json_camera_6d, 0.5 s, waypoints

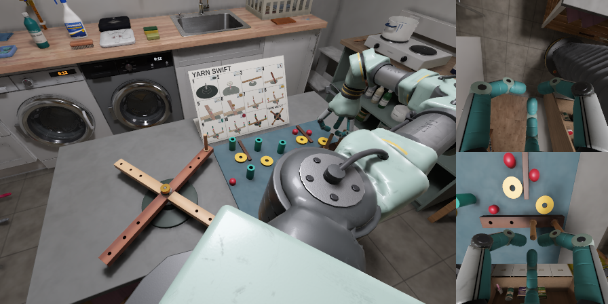R 373 -74 775, 0 68 73, 99 13 -12, 21, tips 0 -19 133, 16 9 132, -16 9 132. L -470 363 124, 0 68 73, 47 -65 60, 22, tips 0 19 133, 17 -10 133, -16 -9 133. Base. Head -61 47. Camera 633, 0 -68 -73
{"right": {"position": [0.373, -0.074, 0.775], "rotation": [0.172, -0.719, 0.673, 0.985, 0.126, -0.116], "gripper": 0.021, "thumb": [0.000, -0.019, 0.133], "index": [0.016, 0.009, 0.132], "middle": [-0.016, 0.009, 0.132]}, "left": {"position": [-0.470, 0.363, 0.124], "rotation": [-0.884, -0.341, 0.320, 0.468, -0.647, 0.602], "gripper": 0.022, "thumb": [0.000, 0.019, 0.133], "index": [0.017, -0.010, 0.133], "middle": [-0.016, -0.009, 0.133]}, "base": [0.000, 0.000, 0.000], "head": [-1.057, 0.820]}

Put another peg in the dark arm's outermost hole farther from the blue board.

{"right": {"position": [0.374, -0.020, 0.833], "rotation": [0.172, -0.720, 0.673, 0.985, 0.127, -0.116], "gripper": 0.021, "thumb": [0.000, -0.019, 0.133], "index": [0.016, 0.009, 0.133], "middle": [-0.016, 0.009, 0.133]}, "left": {"position": [-0.470, 0.363, 0.124], "rotation": [-0.884, -0.341, 0.320, 0.468, -0.646, 0.603], "gripper": 0.022, "thumb": [0.000, 0.019, 0.133], "index": [0.017, -0.009, 0.133], "middle": [-0.016, -0.010, 0.133]}, "base": [0.000, 0.000, 0.000], "head": [-1.057, 0.820]}
